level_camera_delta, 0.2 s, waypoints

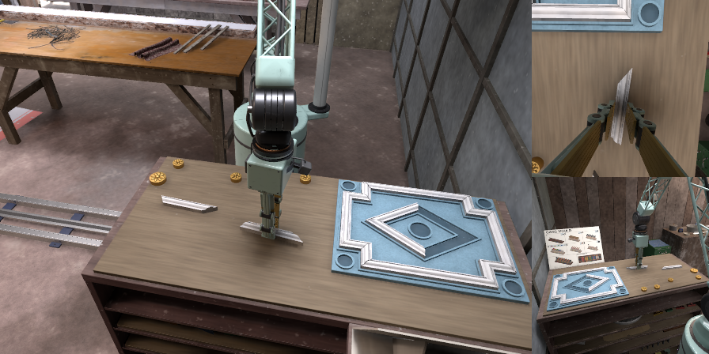R 21 737 692, 0 100 0, -32 0 -95, 24. Base. Camera 786, 1 64 77, 100 -1 0

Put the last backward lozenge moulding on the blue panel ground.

R510473499500498500491 B500500500
